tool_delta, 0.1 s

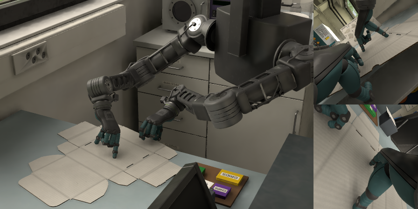R -189 849 1402, -27 95 -18, 62 2 -79, 74, tips 13 -13 123, 11 109 122, 6 44 74, -10 40 66. L -41 866 1476, -30 89 -34, 60 45 66, 30, tips 16 -16 107, 16 -78 107, 6 -44 74, -10 -40 66. Base. Camera 859, 0 43 90, 100 1 0

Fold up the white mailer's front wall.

R518499520504502499497t503500501i507495503m500500500r500500500 L498502500500500500500t500500500i500500501m500500501r500500500 B500500500
